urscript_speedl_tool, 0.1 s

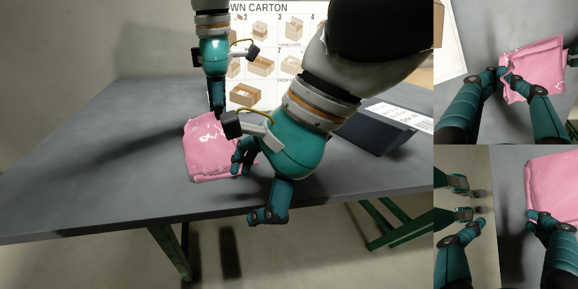R 50 218 142, -28 96 3, -11 -6 99, 70, tips 0 -44 145, 12 43 146, -12 43 147. L 4 174 323, 6 100 1, 4 1 -100, 0, tips 0 5 146, 12 -6 147, -12 -6 147. Base. Head -7 40. Camera 236, 0 65 76, 100 0 0

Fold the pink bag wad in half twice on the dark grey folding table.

speedl(in_tool([0.000, 0.000, 0.000, 0.00, 0.00, 0.00]), a=5) # right
rq_move(115) # right
set_thumb([0.000, 0.000, 0.000]) # right
set_index([0.000, 0.000, 0.000]) # right
set_middle([0.000, 0.000, 0.000]) # right
speedl(in_tool([-0.021, 0.004, -0.041, 0.03, 0.00, -0.20]), a=5) # left
rq_move(255) # left
set_thumb([0.000, 0.000, 0.000]) # left
set_index([0.000, 0.000, 0.000]) # left
set_middle([0.000, 0.000, 0.000]) # left
set_base([0.000, 0.000, 0.00])
set_head([0.00, 0.00])
